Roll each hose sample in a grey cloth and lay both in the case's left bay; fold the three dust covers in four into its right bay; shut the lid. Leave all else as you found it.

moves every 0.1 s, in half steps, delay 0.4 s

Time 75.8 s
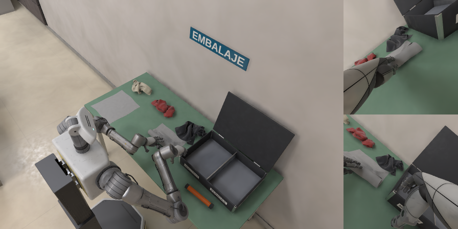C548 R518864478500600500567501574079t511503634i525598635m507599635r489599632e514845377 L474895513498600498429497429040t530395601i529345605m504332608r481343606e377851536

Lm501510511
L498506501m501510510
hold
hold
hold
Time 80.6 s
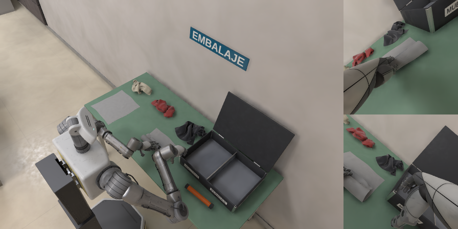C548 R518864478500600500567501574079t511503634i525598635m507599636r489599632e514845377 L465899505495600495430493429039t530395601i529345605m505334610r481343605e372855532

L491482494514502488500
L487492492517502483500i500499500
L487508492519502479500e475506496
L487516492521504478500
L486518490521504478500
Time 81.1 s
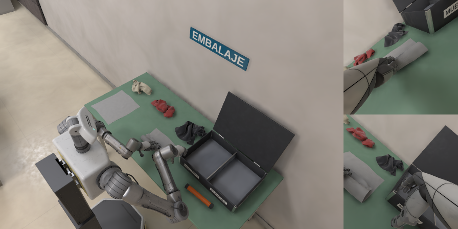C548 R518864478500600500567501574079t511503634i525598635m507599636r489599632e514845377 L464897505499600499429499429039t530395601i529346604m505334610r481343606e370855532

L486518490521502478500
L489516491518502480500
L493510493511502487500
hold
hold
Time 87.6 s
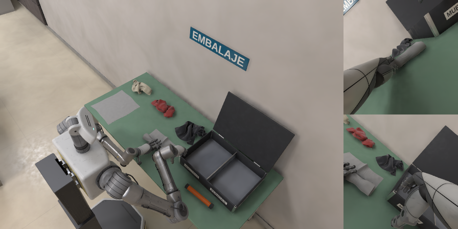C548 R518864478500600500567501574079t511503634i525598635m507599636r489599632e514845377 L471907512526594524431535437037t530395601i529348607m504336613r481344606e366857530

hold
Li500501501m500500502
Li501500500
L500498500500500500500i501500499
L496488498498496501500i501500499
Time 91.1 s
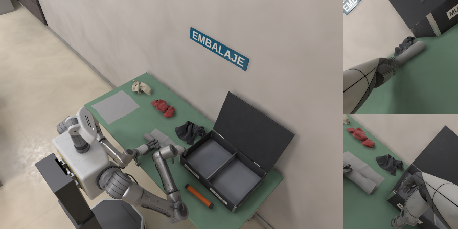C548 R518864478500600500567501574079t511503634i525598635m507599635r489599632e514845377 L468906511524594525435534433041t530396601i529343602m505335610r481343604e364859527

L509502509i499507510m501501501
L507502510i499505507
L507502510m500500499
L509502509m500499499r501500500
L507500507i500501501m499498498
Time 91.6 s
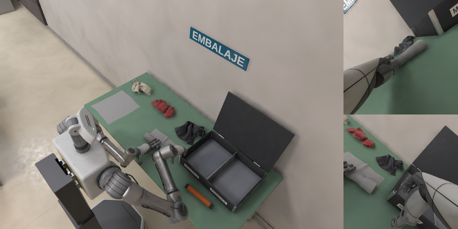C548 R518864478500600500567501574079t511503634i525598635m507599636r489599632e514845377 L470907513523594524435534432040t530396601i529343602m505336612r480343605e366859528

L506502508
L506502508i500501502
L507502507i500501502
L509502509
L507504510i500502503
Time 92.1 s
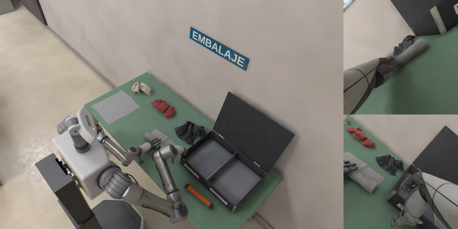C548 R518864478500600500567501574079t511503634i525598635m507599635r489599632e514845377 L473907516523594524435533432040t530395601i529345604m505334610r481344606e367858528

L505504507i500503503
Li500503503
hold
Li500504504
L500498500500500500500i500504504
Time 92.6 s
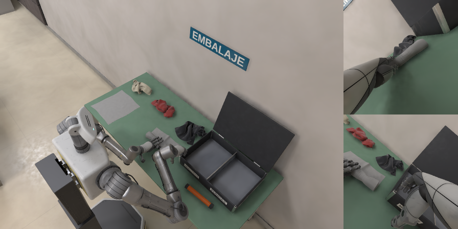C548 R518864478500600500567501574079t511503634i525598635m507599636r489599632e514845377 L475907518524594525435534432041t530395601i529342602m504334610r481344605e368858529

L497488500498498501500i500503503
L492476496496496505500i500503502
L489476488t501498498i500500498
L486484480t500499499
L483492475
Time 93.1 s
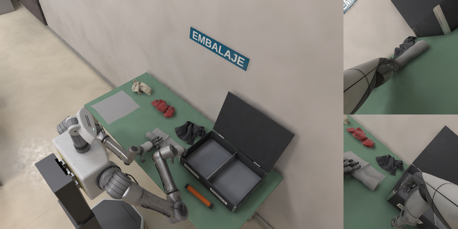C548 R518864478500600500567501574079t511503634i525598635m507599636r489599632e514845377 L475906518525594525435535432040t530397602i529347607m504334610r481344605e368858529

L482496474e497504495
L487496482
hold
hold
L500502500
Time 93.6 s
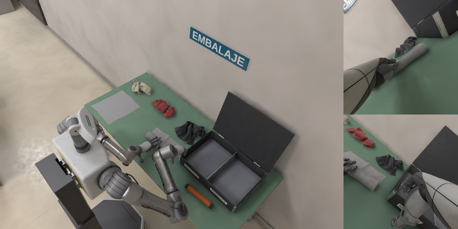C548 R518864478500600500567501574079t511503634i525598635m507599636r489599632e514845377 L471903513522594524436533431037t531395601i528349610m504334610r481344605e367859527

L500506500
L500506500
L501506502
L501506502i501496495
L501506502i501496494
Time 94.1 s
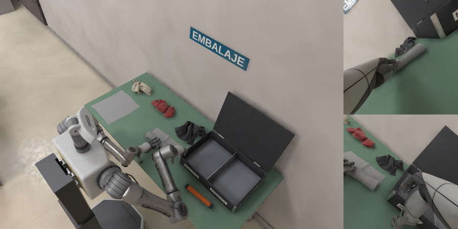C548 R518864478500600500567501574079t511503634i525598635m507599636r489599632e514845377 L471903512522594524436533431037t531395601i528349610m504334610r481344605e367859527

L498504501500500500500i501496494
Li501496494
Li501497494
Li501497494
Li501496493
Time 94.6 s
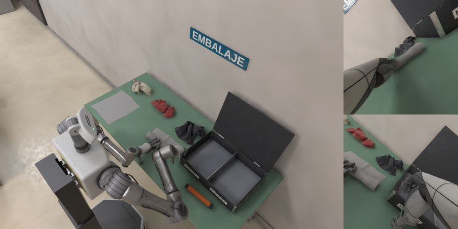C548 R518864478500600500567501574079t511503634i525598635m507599635r489599632e514845377 L472905513523594525436534431038t531395601i528346606m504334610r481344605e367860527

L499502498i500498497
L499504498
L497504500
L497504500
L497506500
Li500499497r500500501
Li500499497
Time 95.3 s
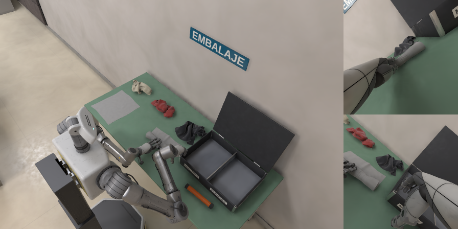C548 R518864478500600500567501574079t511503634i525598635m507599635r489599632e514845377 L472905513523594525436534431039t531395601i529344604m504334610r481343605e367860526

Li500499497r500501502
Li500499497r500502502
Li500499496m501501501
Li501498495
hold
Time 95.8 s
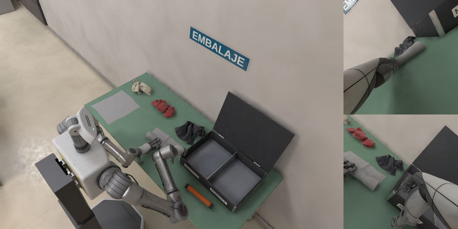C548 R518864478500600500567501574079t511503634i525598635m507599635r489599632e514845377 L472906513523594525436534431040t531395601i529343603m504334609r481342604e367860526

Li500502503r500503503
Lm500502502
L501502502i499503505r499504503
L503504505i499502503m500502502r499504504
L505504507
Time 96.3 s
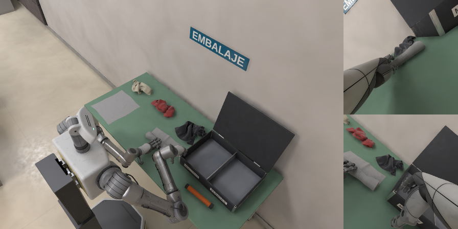C548 R518864478500600500567501574079t511503634i525598635m507599636r489599632e514845377 L472906513523594525436534431041t531395601i530342598m505333609r481342603e367860526

L506504508i500502503m500501502
L506504508i500503504r500503504
L506506508
L506506508m500501501r501504505
L505506507i500504504
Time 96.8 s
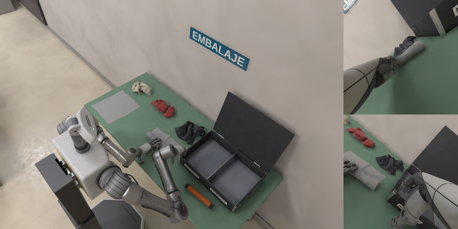C548 R518864478500600500567501574079t511503634i525598635m507599635r489599632e514845377 L473906514523594525436534431039t531395601i529344603m505335610r480343604e368860526

Li500504504
L498504501i500504504
Lm500499499
Li500504505
L498504501
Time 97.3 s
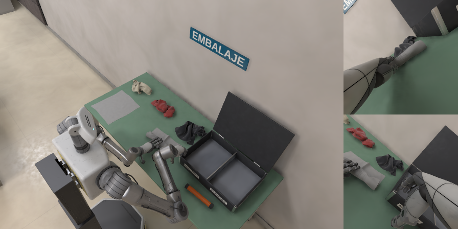C548 R518864478500600500567501574079t511503634i525598635m507599636r489599632e514845377 L475907516524594526436535432039t531395601i529344603m505335611r480344605e369859527

L501506504
L503506508
L505506507
L505506507r501502503
L505506507
L505506507
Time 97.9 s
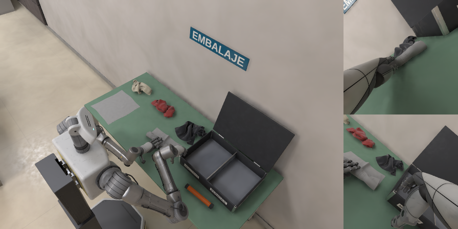C548 R518864478500600500567501574079t511503634i525598635m507599635r489599632e514845377 L475907516524594526436535432039t531395601i529345604m505334610r481344606e369859527

L505506507
L505506507
Lr500503503
L498506501t500501501
hold
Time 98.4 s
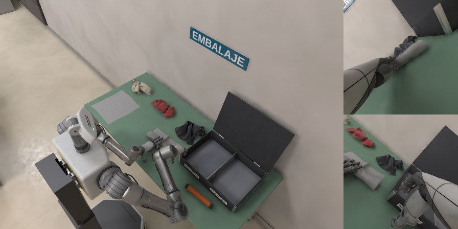C548 R518864478500600500567501574079t511503634i525598635m507599636r489599632e514845377 L477907518524594526436535431039t531395601i529345605m505334610r481343606e370859527

Lt500502502r500502502
L498506501r500501501
L502506503
L505506507t499502502
L505506507
L505506507t499502503r500501500
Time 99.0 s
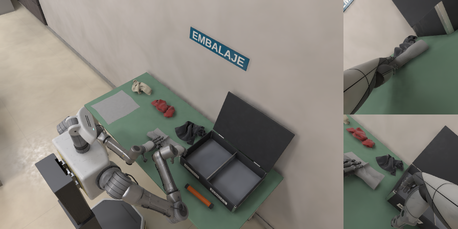C548 R518864478500600500567501574079t511503634i525598635m507599635r489599632e514845377 L478907519524594526436535432039t531395600i529345605m505334610r481345607e370859527

L506506508
L505506511r500500499
L504506509r500499499
L505506507r500499500
Lr500499500
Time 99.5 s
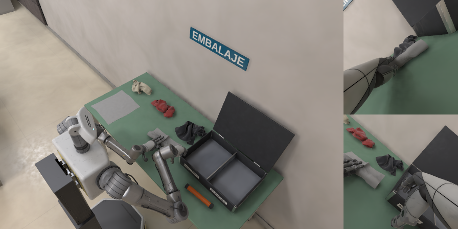C548 R518864478500600500567501574079t511503634i525598635m507599636r489599632e514845377 L479907521524594526436535432039t530395601i529345605m505334610r481345607e372858528

Lt500501501r500499500
L498506501
hold
L498490501498500501500r500501501
L498468501497500502500
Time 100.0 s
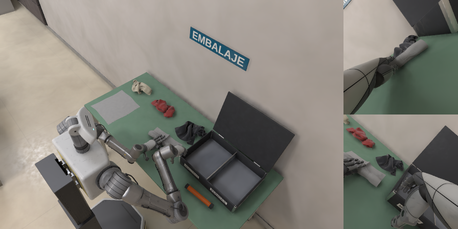C548 R518864478500600500567501574079t511503634i525598635m507599636r489599632e514845377 L481907522524594526436535432040t530396602i529345604m505334610r481343605e372858528

L503446505t500499499i500503503
L512432516495500506500i500498498e521474529
L521428527493502507500i500497497e531464537
L526428530491502509500t500499499i500497496e534462537
L526426533491502509500
L526426533491502509500
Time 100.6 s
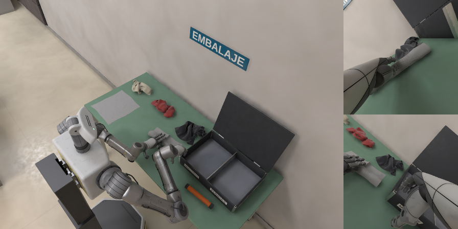C548 R518864478500600500567501574079t511503634i525598635m507599636r489599632e514845377 L481900523523594524436533431039t530397602i529349609m505334610r481344605e374855532

L522434528493502507500
L512462514
hold
hold
hold
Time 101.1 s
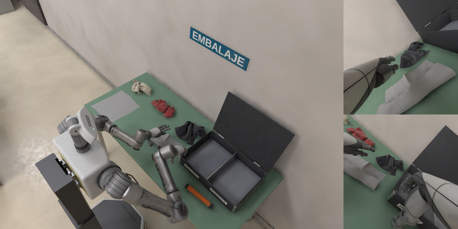C548 R518864478500600500567501574079t511503634i525598635m507599636r489599632e514845377 L489880532516598515432522430039t530395601i529346604m505334610r481344605e382845540

hold
hold
L497500500
hold
hold
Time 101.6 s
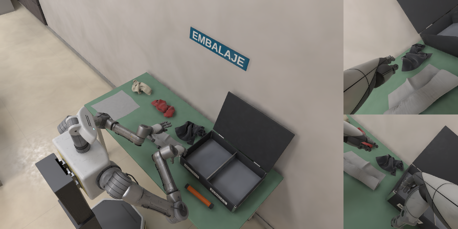C548 R518864478500600500567501574079t511503634i525598635m507599635r489599632e514845377 L489878533515598515432521430039t530395601i529345604m505334610r481344605e383845541

hold
Lt499505505i500503504m500501501
Lt493529524i499512513m500510509r501504504
Lt486566536i497528524m501525519r503515514
Lt481599528i496537526m502541522r506523518
Lt485588511i497528517m502539515r506533519
Li499518508m501526507r505524512
Lt496525495m500513502r502519507
Lr501510503
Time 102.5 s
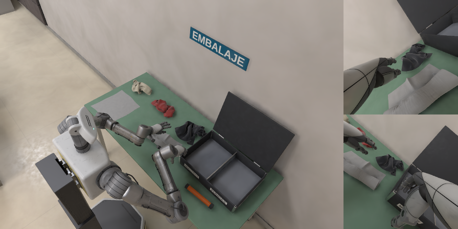C548 R518864478500600500567501574079t511503634i525598635m507599636r489599632e514845377 L489878533515598515432521430062t521436630i527363622m505351624r483352614e382845541

Ri500499500m500499500 Lt500501500m500504500
R492500503503500498500t501504500i500496500m500496500r500497500 L490502503498500497500t501495500i500500499m500506500r500506501
R486500508508502497500i500495500m500495500r500496500 L476506507494500492500t501491501i500503499m500508500r500508500
R480500509511502495500t501504500i500495500m500495500 L466508511491500491500t502490500i500506499m500510500r500510500e454502511
R480500509511500495500t501504500i500495500m500495500r500496500 L465510513491500491500m500511500r500511500e451498510
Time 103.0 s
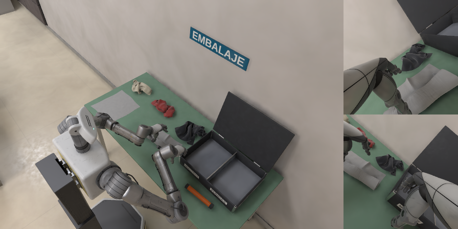C548 R518864478500600500567501574079t511503634i525598635m507599635r489599632e514845377 L489878533515598515432521430104t509509633i525392636m507386636r489386631e382845541

R480502509510500497500t501504500i500496500m500496500r500496500 L468508510490500490500t501496499i500506499m500511500r500511500
R481502511510502497500t501504500r500496500 L468510510490500490500t501495500i500508500m500511500r500511500
R483502510512502496500t500504500i500497500r500497500 L468510510490502490500t501495500i500510500m500505500r500505500
R483502510512502496500t500499500i500499500r500500499 L468510510490502490500i500505500m500505500r500505500
R480502509511502495500t500501500i500501500r500499500 L468510510491500491500t501496500i500504500m500503500r500503500
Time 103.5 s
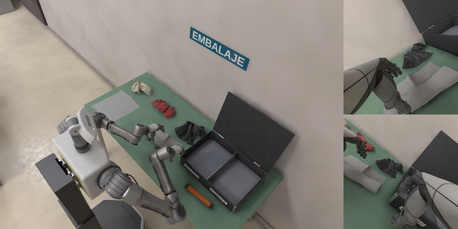C548 R514864480503600507567492574067t512508634i525592635m507592636r489594632e510848376 L483880535521597509433521429082t511498634i525399636m507400635r489399631e370846542

R480502509511502495500i500501500 L468510510491500491500t501496500
R481502508510502497500r500499500 L480512507494500492500t500499500i501500500m500501500
R481504508510502497500 L497518502t500492500i500504500m500503500
R483504510512502496500 L506524498t500498500i500501500m500501500e505506497
R484502509512502496500 L508524497t500494500i500503500m500502500
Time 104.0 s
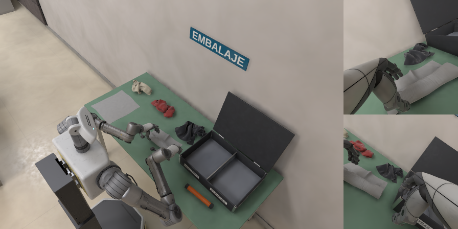C548 R510865484507598518568482571063t512511634i525590635m507590636r489591631e505854376 L475883538530595500434520427067t512492634i525409636m506409635r489409631e356846542

R481502508510500497500 L508522497t500501500i500499500m500499500
R481502508509500496500 L506520498
R481502508511502495500 L506522498
R481502508512502496500 L506522498
R486502508 L506514498
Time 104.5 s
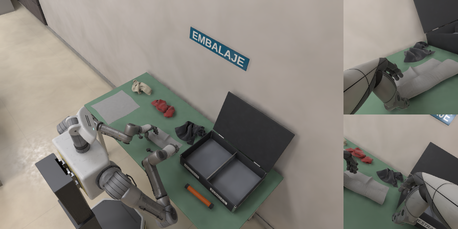C548 R505866487510596528569473567062t512512634i525590635m507590636r489590631e499858375 L475889538533594498435521427058t513486634i525412636m506412635r489409631e355849540

R494500502504500499500e500500500 L502506499
R499498498502500499500 L499500498
hold
hold
hold
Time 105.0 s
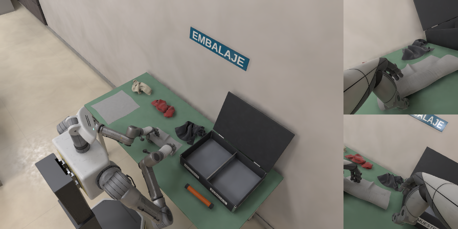C548 R501867490513593535569466564062t512512634i525590635m507590636r489590631e495861375 L477894538533594498435521427060t512487634i525411636m506411635r489409631e356851538

hold
L499496498
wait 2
L499498498505500497500t500499500m500501500r500501500
L498500497509502491500t501496500i500504500m500504500r500504500
L498500497510502490500t501493500i500507500m500508500r500508500
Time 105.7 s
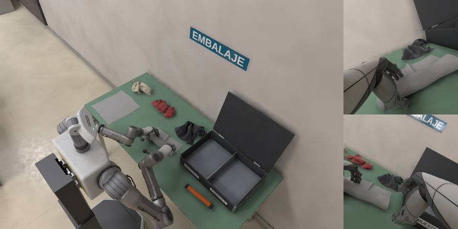C548 R501867490513593536568465564062t512512634i525590635m507590636r489590631e495861375 L477894538533594498435521427060t512487634i525411636m506411635r489409631e356851538

L498498497510500490500t501495500i500510500m500505500r500510500
L498500497510500490500t501496500i500505500m500505500r500505500
L498500497509500491500t501497500i500504500m500504500r500504500
L498500497505500494500t501497500
Lt500501500m500501500r500502500
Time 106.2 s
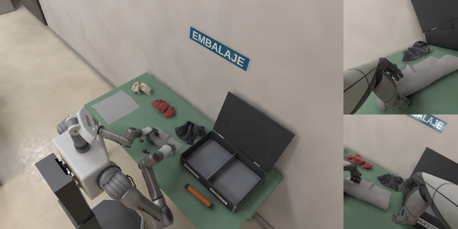C548 R501867490513593536568465564062t512512634i525590635m507590636r489590631e495861375 L477894538538593504436529429051t513483634i525415636m506416635r489415631e354853535

Lt501490499i499507499m500503499r500505500
Lt501480496i499513497m500506498r500506500
Lt502471493i499517496m500509498r500506500
Lt502476493i499515496m500509498r500505500
Lt502477493r500505500
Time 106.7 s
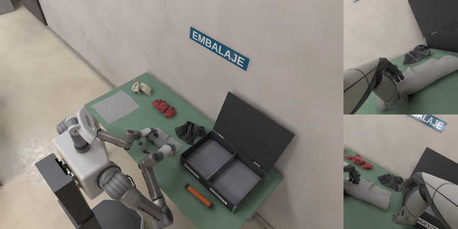C548 R501867490513593536568465564062t512512634i525590635m507590636r489590631e495861375 L477894538543590508437536431043t514480634i525421636m506420635r489421631e352855532

Lt502476492i498516496m500508498
Lt502475492i498516496m500509498r500505500
Lt502474492i499517496r500505499
Lt502474492r500507498
Lt503473491i499518495m499510497
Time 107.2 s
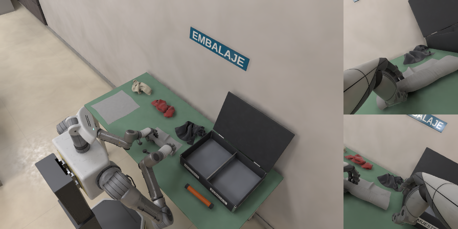C548 R501867490513593536568465564062t512512634i525590635m507590636r489590631e495861375 L477894538543590508438536431029t515472634i525427635m507425634r489426632e352855532

Lt503472491
R498500501 L499500498498500504500t503471491m499510498
R493504507505500497500 L500496500490502510500t503471491e515478528
R489508513508500494500 L501490502481502518500t503471490i498518495
R488512514508498494500 L501488502479502522500t503470490m500510497
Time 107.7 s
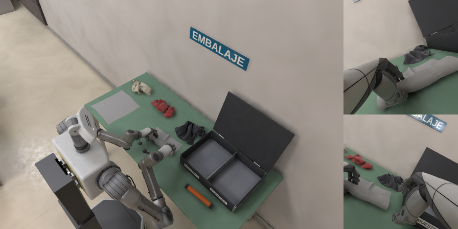C548 R501867490513593536568465564062t512512634i525590635m507590636r489590631e495861375 L477894538543590509438536431029t515473634i525428635m507427635r489428632e352855532

R486512515508498494500 L501488502477502523500t503470490m500510497
R486510515508500494500 L503490500476504525500t503470490i497517495m500510497
R488510514509500496500 L503494500474504526500t502477493i498512497
R489512515509498496500 L503500500474504528500t500491498i499505499m500505499
R489512515510498493500 L503500500472502530500t499496499i500503499e544454535
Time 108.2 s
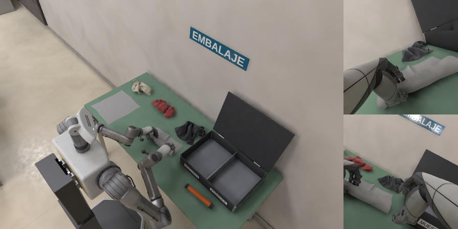C548 R499869493516590540567460563062t512512634i525590635m507590636r489590631e491863375 L477892538531595496433518428026t515472634i526430635m506429635r489429631e358847541

R489512515510498493500 L503500500472502530500t499495499i499504499m500505499
R488510514508498494500 L503500500474504528500t499497499i500502500
R488510514508500494500 L503498500474504526500t499502501i500498501m500502500r500499501
R488512514508500494500 L503496500474502526500t499502501m500501501
R488510514509498496500e491506504 L504496502474502526500t499500501i500499501
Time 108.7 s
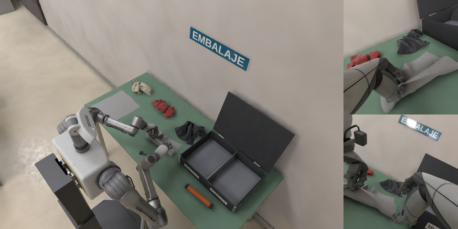C548 R496872498521585548564451560062t512512634i525590635m507590636r489590631e486866375 L477890538507595471431483430004t517458631i524440633m506434634r489433630e368836551

R488510514508498494500e491504504 L504498502477502526500t499497499i500501500m500501500r500501500
R488512514510498493500e486506505 L504500502477502526500t500495499i500503500m500502500
R488512514510498493500 L504502502478500525500t500494498i500504499m500503499
R488510514508498494500 L504502502478500525500t500494498r500502500
R488510514509500496500 L504500502477502523500t500493498i499504499m500503500
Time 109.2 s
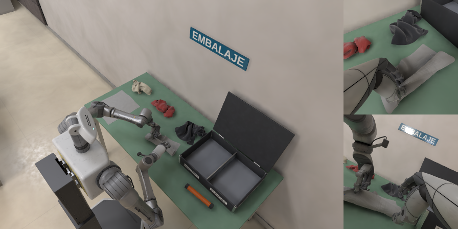C548 R493875502525580554560443556062t512512634i525590635m507590636r489590631e481869377 L477890538483584448437450440006t517460633i524439634m506436634r489432631e381828554

R489512515509500496500 L504502502477502523500t500493498i499505499m500503500
R490510514508498494500 L501502502480500524500t500492497i499506498r500502499
R493506507 L500500500489500513500t500490496i499507497m500503499
Lt500489496i499508497m500503499
R498498497 Lt500495499i499505499m500501500
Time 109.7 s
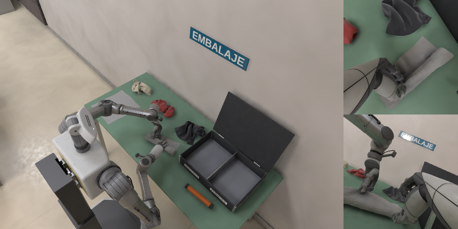C548 R490878507529574561556436552062t512512634i525590635m507590636r489590631e476871378 L477890538465564431452425455000t518456632i524441634m506439634r489435631e395824552

Lt500495499r500499500
L500498500501500502500t500494498i499506498m500501500
Lt500493498m500502500
L500498497500500500500t500493498
Lt500493498i499506498
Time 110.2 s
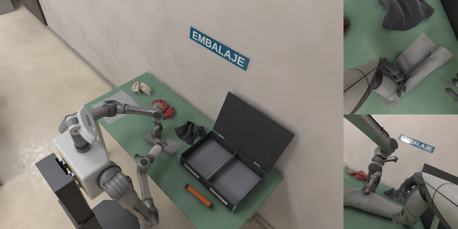C548 R489879509530572563554433550062t512512634i525590635m507590636r489590631e475871378 L477890538460555427458418461000t518456632i524441635m506441634r489436630e399824551

Lt500492498m500502499
Lt500492497i499507498
Lt500492497
Lt500492497m500503499
Lt500492497
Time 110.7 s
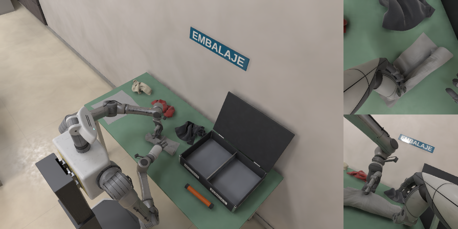C548 R489880509530572563555433550062t512512634i525590635m507590636r489590631e475871378 L477890538459555427458418461000t518456633i524442635m507442635r489435630e400824550

Lt500492497
Lt500492497
Lt500492498i499506498m500502499r500499501
Lt499500499i500499499m500495500r500496501
Lt498512501i501488500m500486501r500491501
Lt497518501i500482500m500484500r500489500
Lt497518502i500483501m500483501r500491500
Lt498510500i500491500m500492500
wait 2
L500494503i500499500
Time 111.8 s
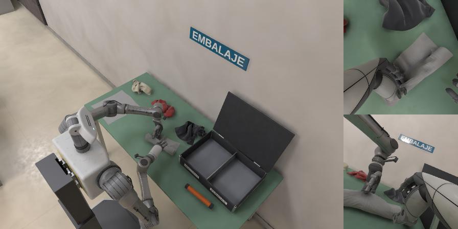C548 R489880509530572563555433550062t512512634i525590635m507590636r489590631e475871378 L477890538459555427458418461024t515469634i525429635m507428635r489426631e400824550

L506480513t499503500i500497500m500497500r500497500
R502496499498500501500t500502500i500498500m500497500r500498500 L513468522
R507494503494500502500t501506500i500494500m500494500r500495500 L514462527m500498500
R513490505488500504500t501505500i500491500 L513464525503500498500
R519484506483500504500t501504500i500495500m500495500r500495500 L504476519514500492500
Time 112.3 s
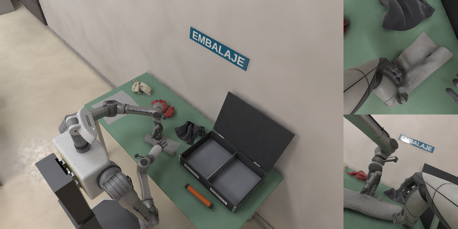C548 R489880509530572563555433550062t512512634i525590635m507590636r489590631e475871378 L478889539459555427458418461036t514475634i525423635m507423635r489423631e401823551

R522482507480502507500t501504500i500495500m500495500r500495500 L495484511525500487500e466488521
R523482508479502508500m500495500r500495500 L490488507528500485500
R523482508476500507500t501504500 L490488507527500483500
R523482508476500507500t500503500i500498500 L491488509527500483500
R525484512477500506500t500499500i500499500 L491490509527500483500
